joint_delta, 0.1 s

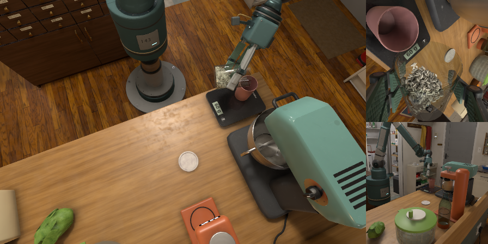R joints -34 16 139 -43 91 -21, 660 178 165, 37 -57 -73, 68 -37 63, 86. Torso joints 190. Camera 948 -135 806, -30 13 -95, 38 92 1

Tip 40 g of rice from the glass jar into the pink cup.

R485531507460552469490
